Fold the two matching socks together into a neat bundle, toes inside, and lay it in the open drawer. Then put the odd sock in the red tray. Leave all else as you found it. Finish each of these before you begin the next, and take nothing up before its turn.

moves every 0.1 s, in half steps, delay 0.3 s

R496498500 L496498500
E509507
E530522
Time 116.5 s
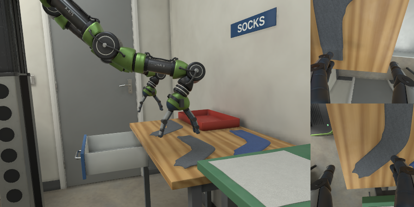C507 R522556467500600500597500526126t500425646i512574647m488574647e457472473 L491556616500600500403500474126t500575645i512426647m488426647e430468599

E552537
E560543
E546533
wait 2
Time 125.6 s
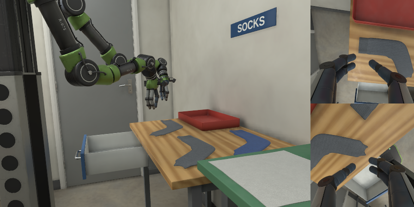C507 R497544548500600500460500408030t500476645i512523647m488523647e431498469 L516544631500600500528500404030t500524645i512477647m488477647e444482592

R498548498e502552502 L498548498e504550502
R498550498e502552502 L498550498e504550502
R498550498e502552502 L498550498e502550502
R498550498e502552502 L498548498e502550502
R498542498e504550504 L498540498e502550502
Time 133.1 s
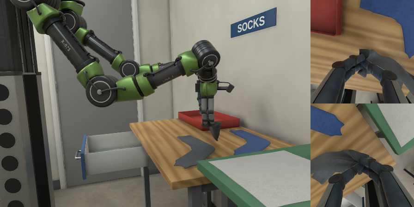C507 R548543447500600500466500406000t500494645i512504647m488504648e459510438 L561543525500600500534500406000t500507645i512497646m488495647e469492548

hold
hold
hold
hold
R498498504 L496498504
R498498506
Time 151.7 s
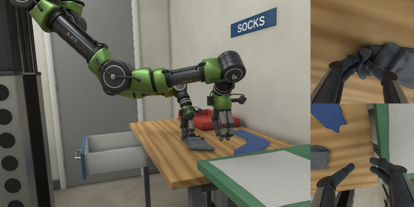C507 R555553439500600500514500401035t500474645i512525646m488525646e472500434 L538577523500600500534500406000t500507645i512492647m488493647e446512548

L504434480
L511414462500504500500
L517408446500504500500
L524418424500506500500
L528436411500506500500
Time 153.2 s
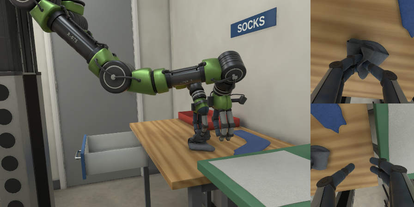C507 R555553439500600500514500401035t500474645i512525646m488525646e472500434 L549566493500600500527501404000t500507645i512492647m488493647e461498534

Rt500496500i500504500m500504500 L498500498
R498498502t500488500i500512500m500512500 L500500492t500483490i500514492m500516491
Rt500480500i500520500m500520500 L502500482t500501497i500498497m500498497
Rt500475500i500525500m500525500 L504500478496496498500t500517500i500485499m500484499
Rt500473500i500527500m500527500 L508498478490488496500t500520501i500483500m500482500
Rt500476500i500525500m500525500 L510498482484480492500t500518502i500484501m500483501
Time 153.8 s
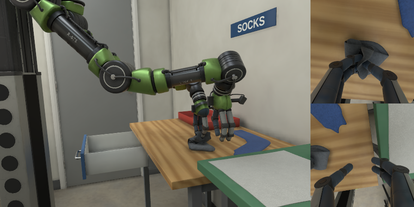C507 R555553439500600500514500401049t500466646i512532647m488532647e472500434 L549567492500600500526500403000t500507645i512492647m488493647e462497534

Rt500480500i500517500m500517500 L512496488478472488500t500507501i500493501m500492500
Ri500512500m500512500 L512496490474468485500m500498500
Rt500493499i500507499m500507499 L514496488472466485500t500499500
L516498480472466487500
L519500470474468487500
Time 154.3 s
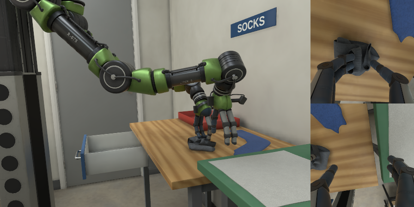C507 R555553439500600500514500401123t500429646i512568647m488568647e472500434 L552567487505599491537490408036t500527645i512474646m488474646e461498533

Ri500501500m500501500 L517498462478472488500
L513474466484480490500
R496498504 L502450480490488494500
R494498518 L488432512500500498500
R491500538 L469428543508510504500
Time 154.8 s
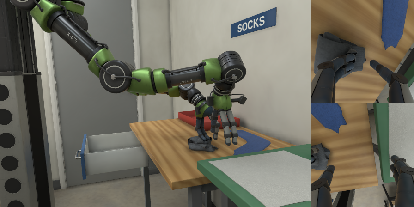C507 R555553439500600500514500401126t500425645i512574646m488574646e472500434 L557567480519595475556469423035t500526645i512474647m488475646e454504534

R489502570498498500500 L452438577516520508500
R484504600 L440450597522526512500
R481506622 L436466611522526512500
R477508632500498500500 L433476617520522512500
R477508636 L433486621516514510500
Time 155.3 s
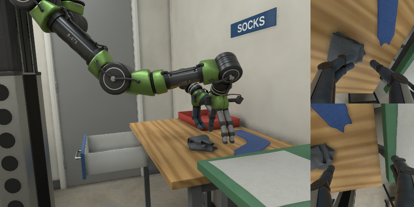C507 R554554449500600500515500401126t500425645i512574647m488574646e470502438 L550554489515597479551474418035t500526645i512474647m488475646e449509539

R477506638502496500500 L435494623514508508500
R477508634 L435498623512504508500
R479506624 L437500623512502508500
R482506600500498500500 L437500623512502508500
R487502570 L437500623510502508500
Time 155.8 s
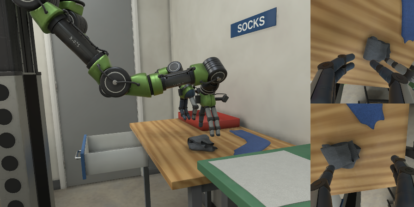C507 R550555474500600500516500401126t500425645i512574647m488574646e467504448 L538550512508599489544486411035t500526645i512474647m488475646e443514545

R491500538 L435500623510502508500
R496500516 L437500619510502508500
L448498601510502506500
L458500577508502506500
L475500545
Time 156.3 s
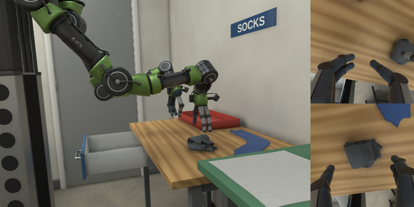C507 R547557492500600499518499402126t500425645i512574647m488574646e466504456 L524550541503600496543496410035t500526645i512474647m488475646e431520555

hold
hold
hold
hold
hold
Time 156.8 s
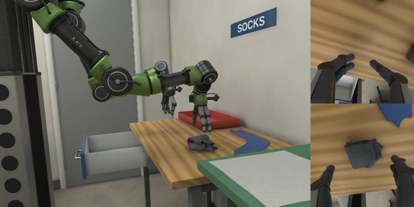C507 R547557492500600500518500402126t500425645i512574647m488574646e466504456 L518551551500600499543500410035t500526645i512474647m488475646e429520557

hold
R498498498 L500498498
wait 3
R498516496
R498538492
R500568490
R500584490
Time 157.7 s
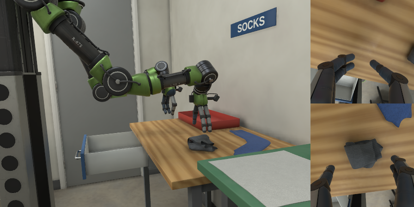C507 R548557492500600500518500402126t500425645i512574647m488574646e466504456 L519551551500600500543500410035t500526645i512474647m488475646e429520557

R500586492
R498576496
R498552498
R498532500
hold
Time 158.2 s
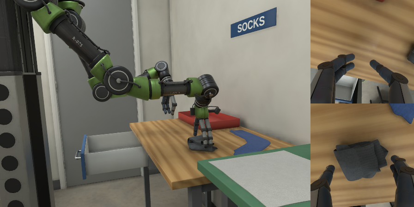C507 R548574490499600500518500402126t500425645i512574647m488574646e468503456 L519551551500600500543500410035t500526645i512474647m488475646e429520557

hold
hold
hold
Rt500505500i500497500m500497500
Rt500517504i500485504m500484504
Rt500530506i500480505m500480505
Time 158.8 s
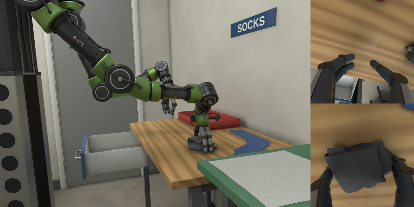C507 R548578490500600500518500402126t500425645i512574647m488574646e468502456 L519551551500600500543500410035t500526645i512474647m488475646e429520557

Rt500530504i500479504m500479504
Rt500530502i500479503m500479503
Rt500530499i500479502m500479502
Rt500529496i500479500m500479500
Rt500528494i500479500m500479500
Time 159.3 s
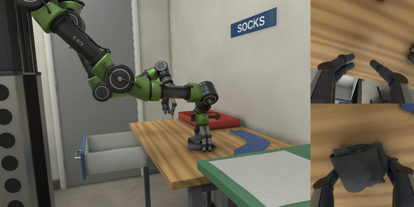C507 R548577490500600500518500402087t500451650i512555651m488555651e468502456 L518550551500600500543500410035t500526645i512474647m488475646e429520557

R494510500t500514494i500480499m500480499
hold
hold
hold
hold
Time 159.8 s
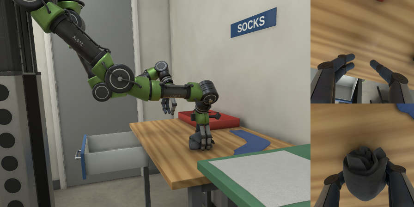C507 R549576489501600498517498402030t500487644i512534652m488533652e469502456 L518550551500600500543500410035t500526645i512474647m488475646e429520557

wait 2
R492502504 L498496516502498498500
R490492506 L495494536
R482472514 L491486568504494494500
R471450523t500490502i500496499 L488482594504490494500
R451436541502498500500 L483476618504488492500
R429438558 L483474630506488490500
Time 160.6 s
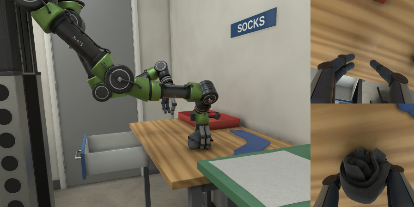C507 R548576490500600499518499402024t500486644i512528651m488527651e467503456 L518550554501600501543500410035t500526645i512474647m488475646e428521558

R412452572500496500500 L483474634506488490500
R402468582 L485474636508486490500
R398486586 L485474634506486492500
R396494588502498502500 L485474634506486492500
R396498588502496500500 L485474634506486492500
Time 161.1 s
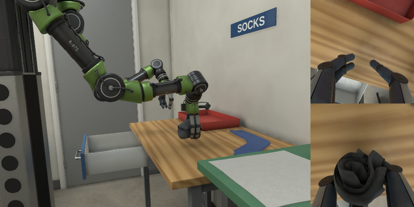C507 R535565501500600500519499402032t500477646i512525650m488526651e454512459 L516545580507600504551500414035t500526645i512474647m488475646e427520565

R394498588 L485472634508486490500
R394500588 L483474628508486490500
R394500588500498502500 L485476620508488492500
R394500588 L488480596506490494500
R394498588502496500500 L493486568504492496500
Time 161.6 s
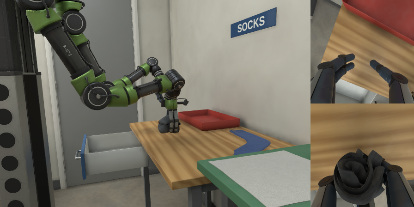C507 R516564518501600500521500402032t500476646i512525650m488526651e443517461 L513541606512599508559500419035t500526645i512474647m488475646e428518573

R394500588502496500500 L495492534
R392498584 L496494514
R388498574
R381500561500498502500
R375502545
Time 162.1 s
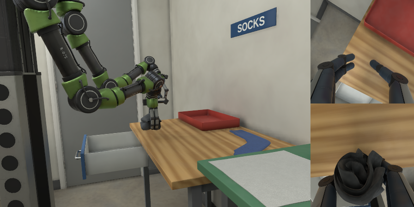C507 R493564537500600500523500403032t500476646i512525650m488526651e432520465 L511537626516598513565500424035t500526645i512474647m488475646e430516581

R369502533502496500500
R366506521
R368514515
R376532505
R390554496500498502500
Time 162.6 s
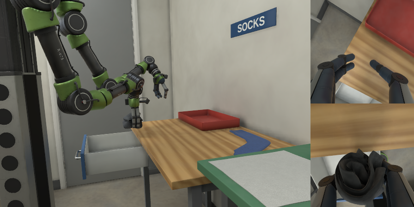C507 R468564550500600499524499403032t500476646i512525650m488526651e423522464 L511537626516598513565500424035t500526645i512474647m488475646e430516581

R412578488
R434600487
R460618489
R480626494
R492626496
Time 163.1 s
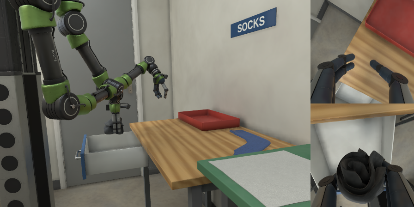C507 R443572552500600500526500403032t500476646i512525650m488526651e413525456 L511537626516598513565500424035t500526645i512474647m488475646e430516581

R498618498
R498602496
R498582496
R498558498
R498538498
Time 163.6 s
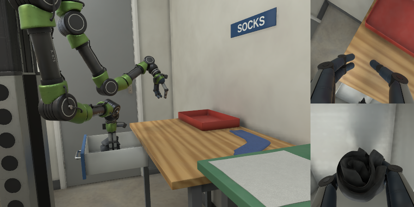C507 R438598551499600499526499403032t500476646i512525650m488525651e412525455 L511537626516598513565500424035t500526645i512474647m488475646e430515581

R498520498
hold
hold
R500498500
hold
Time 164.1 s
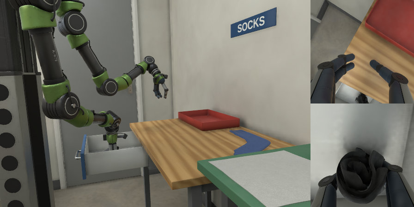C507 R438611550500600500526500403032t500476646i512525650m488525651e413525459 L511537626516598513565500424035t500526645i512474647m488475646e430516581

hold
hold
L498498496
R498498498
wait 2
R498500498
R498504498
R498508498
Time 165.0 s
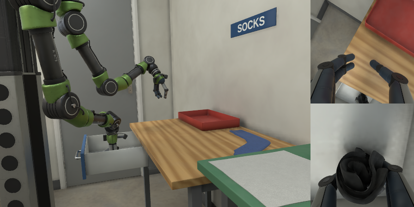C507 R438611551500600500526500403032t500476646i512525650m488525651e413525459 L511537626516598513565500424035t500526645i512474647m488475646e430516581

R500512500
R500512500
R500514498
R498498498
Ri500498499
R498498498i500498499m500499500
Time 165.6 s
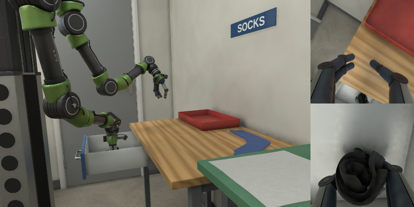C507 R438613551499600500526500403032t500476646i512525650m488526651e414524460 L511537626516598513565500424035t500526645i512474647m488475646e430516581

hold
Rm500498499
Rm500497499
Rt500497500i500502497m500501496
Rt500488499i500511497m500510496
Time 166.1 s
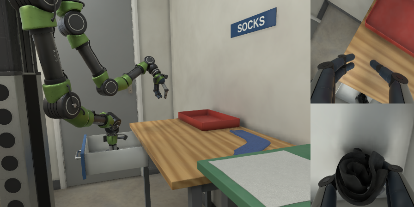C507 R438613551500600499526500403031t500476646i512523649m488525651e413524459 L511537626516598513565500424035t500526645i512474647m488475646e430516581

Rt500481500i500519498m500519498
R500498498t500476500i500525499m500525499
R500496498t500474500i500527500m500527500
Rt500474500i500527500m500525500
R498492498t500476499i500521500m500521500
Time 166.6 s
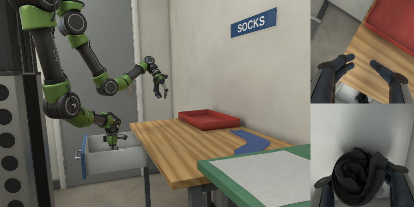C507 R438613551500600500526500403057t500462646i512536647m488536647e413524459 L511537626516598513565500424035t500526645i512474647m488475646e430516581

R498484498t500485500
R498466498t500491499i500509499m500511499
R498442500
R498418498
R498396498i500501500
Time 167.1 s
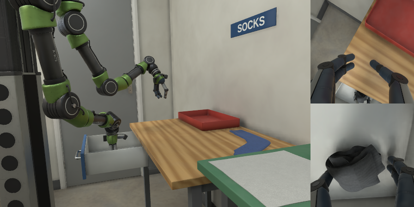C507 R438612551500600500526500403123t500428646i512568647m488568647e413525459 L511537626516598513565500424035t500526645i512474647m488475646e430516581

R498382498
R498370498
R500368494 L500500492
R504368490 L506502478500498500500
R514380478500502498500 L517508452498494502500
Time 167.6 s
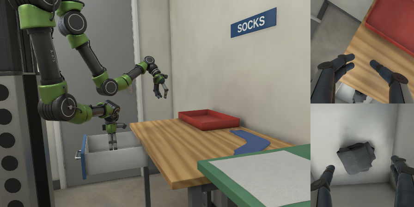C507 R438591551500600500526500403126t500425645i512574646m488574647e411525453 L511537626516598513565500424035t500526645i512474647m488475646e430516581

R531402457500504496500 L530514423496490504500
R549424433500508494500 L540520399496488504500
R568444413500510492500 L547524381494486504500
R578456402500510492500 L549526373494486504500
R582462398500510490500 L551526371494484504500
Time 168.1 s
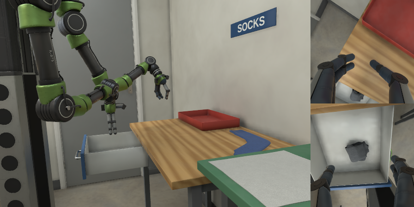C507 R442566546501600501525500403126t500425645i512574646m488574647e410526450 L515539618514598512567500426035t500526645i512474647m488475646e430517576

R582464396500510490500 L551526371494484504500
R582462398500510490500 L551528371494484504500
R582464396500512490500 L551528371492486504500
R584462396500512490500 L551528371492486504500
R584464396498512490500 L553526371492486504500
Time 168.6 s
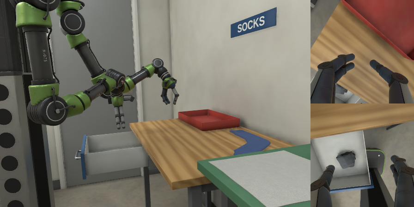C507 R457558528507600502518500402126t500425645i512574646m488574647e407526443 L525544594509599510575500433035t500526645i512474647m488475646e431518568

R584464396498510490500 L551526371494484504500
R584464396500510490500 L551526371494484504500
R584462396500510490500 L551526371494484504500
R582464398500512490500 L551526373494486504500
R580464402500510490500 L549524379494486504500
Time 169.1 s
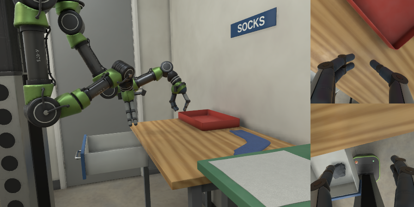C507 R477549504514599501509500400126t500425645i512574646m488574647e404526441 L537551564504600505582500443035t500526645i512474647m488475646e438516558

R570470413500510492500 L542522393494488502500
R553476435 L532516417494490502500
R533484459498504496500 L519510446
R516490478 L509504474
R506494492498502498500 L500500492
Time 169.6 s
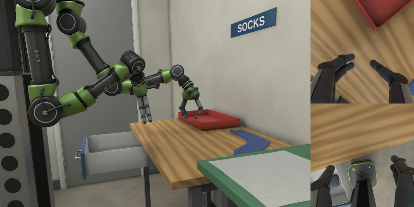C507 R492542485520598502502501400126t500425645i512574646m488574647e408526443 L547556540500600502587501451035t500526645i512474647m488475646e446512551

hold
hold
hold
R498500500
hold
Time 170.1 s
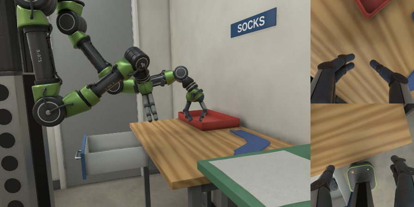C507 R497540479521598501500501400126t500425645i512574646m488574647e411526444 L549558533500600500589500454035t500526645i512474647m488475646e448511549

R498502502 L498500502
hold
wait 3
B503494500
B510482500
B517468500
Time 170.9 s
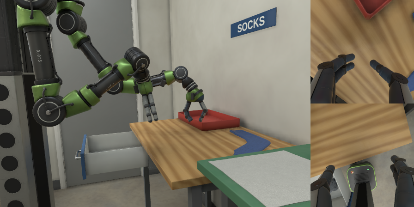C507 R497541479521598500500500400126t500425645i512574646m488574647e411526444 L549558533500600500589500454035t500526645i512474647m488475646e448511549

B523457500
B527449500
B529447500
B527450500
B522458500
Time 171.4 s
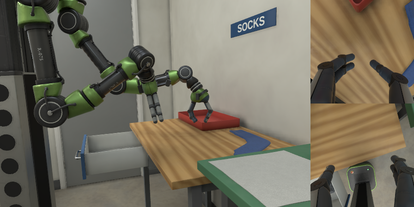C507 R504540470521598500500500400126t500425645i512574646m488574647e418526433 L556558524500600499589500454035t500526645i512474647m488475646e455511538

B516469500
B509483500
B506494500
B512498500
R498498504 B525498500
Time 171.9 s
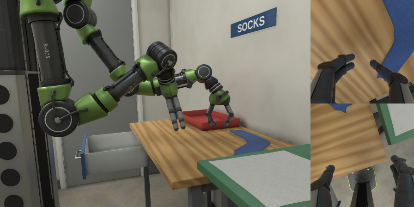C507 R519541446521598501500501400126t500425645i512574646m488574647e432526411 L572558500500600500589501454035t500526645i512474647m488475646e469511516

B537495500
B545494500
B549493500
B547493499
B539494499
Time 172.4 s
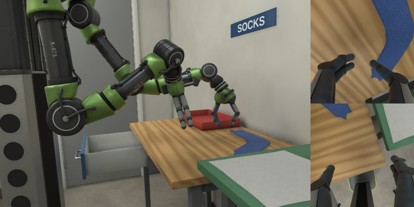C507 R527540446522598500500500400126t500425645i512574646m488574647e442526410 L580557500500600500589500454035t500526645i512474647m488475646e480511514

B528496500
B515499500
hold
hold
hold
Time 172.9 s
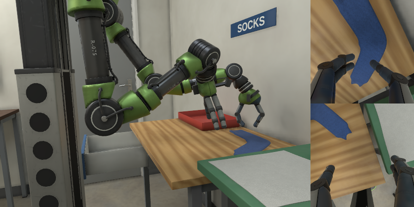C507 R551541443521598501500501400126t500425645i512574646m488574647e463526408 L604559497499600500588501453035t500526645i512474647m488475646e501511513

hold
hold
L502514500
L500524500
L500546502
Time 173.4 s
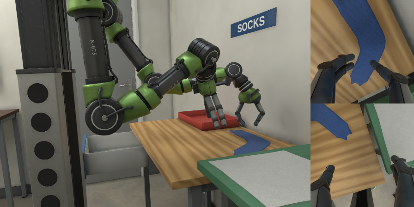C507 R551540444521598500500500400126t500425645i512574646m488574647e465526408 L603558498500600500588500453035t500526645i512474647m488475646e502511513

R494498500 L502562502
L504574502
L506574502
L504562502
L502546500
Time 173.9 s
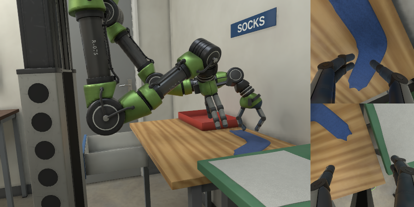C507 R551540444521598500500500400126t500425645i512574646m488574647e465526408 L604565498499600500588500453035t500526645i512474647m488475646e503511513

L498528500
L498516500
L496510500500502500500
Lt500501501
hold
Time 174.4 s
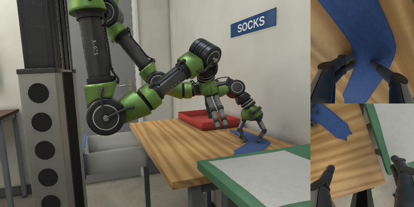C507 R551540444521598500500500400126t500425645i512574646m488574647e465526408 L606577498500600500588500453034t500525645i512474647m488475646e505509513

Li500501500
L494510502t500502501
L494510502t500498501i500505500m500504500
L498508500t500497501m500505500
L500508498t500496501i500505500
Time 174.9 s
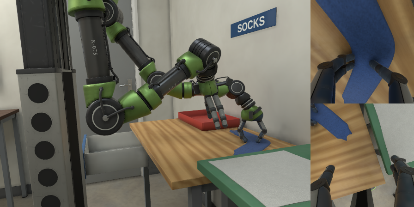C507 R551541444521598500500500400126t500425645i512574646m488574647e465526408 L606577498501600499588499453033t500524645i512474647m488475646e505509513

L502508496t500496500i500505500m500505500
L502508496t500496500i500505500m500505500
L502508496t500496500i500505500m500505500
L500508498t500497501i500505500m500505500
L500508498t500497501i500505500m500505500
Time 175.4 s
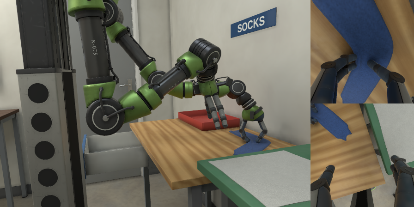C507 R551541444521598500500500400126t500425645i512574646m488574647e465526408 L607577497501600499588499453022t500519645i512480647m488481646e506509513

L500508498t500497501i500505500m500505500
L502508496t500497501i500505500m500505500
L502508496t500497501i500505500m500505500
L502508496t500497501i500506500m500505500
L500508498t500497501i500506500m500505500
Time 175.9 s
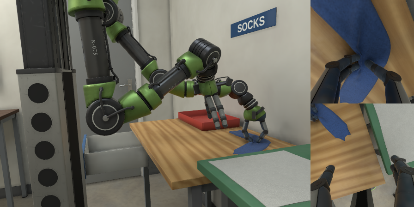C507 R551540444521598500500500400126t500425645i512574646m488574647e465526408 L609577496501600499588499453007t500512645i512488647m488488647e508507513

L500508498t500497501i500506500m500505500
Lt500497501i500506500m500506500
Lt500496500i500506499m500507499
L496510500t500496498i500506497m500506497
Lt500485493i500515493m500514493
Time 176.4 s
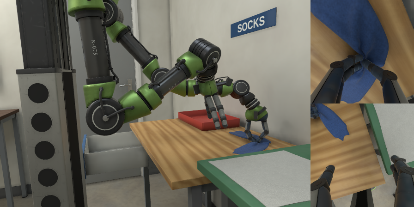C507 R551540444521598500500500400126t500425645i512574646m488574647e465526408 L610577496500600500588499453000t500507645i512494648m488493648e510505512

L496508500t500477486i500522488m500521488
L494502500t500474484i500524487m500523487
L494490502
L494466500m500522488
L496440500
